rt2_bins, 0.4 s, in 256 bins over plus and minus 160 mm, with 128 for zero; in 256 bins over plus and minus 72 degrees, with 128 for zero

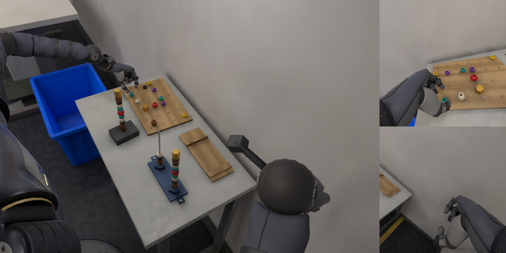R 478 -390 385, 0 0 -100, 100 0 0, 21, tips 16 22 106, 17 73 107, 6 44 74, -10 40 66, -22 39 59. L 587 428 65, 5 -37 -93, -99 -14 0, 19, tips 15 -23 124, 15 -71 126, 6 -43 74, -10 -40 66, -21 -39 60. Base. Camera 143 -465 895, 45 50 -74, 78 -62 6

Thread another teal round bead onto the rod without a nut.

0 128 128 128 128 128 128 199 128 128 128 128 128 128 128 128 128 128 128 128 128 128 128 128 134 125 128 128 128 206 128 128 128 128 128 128 128 128 128 128 128 128 128 128 128 128 128 128
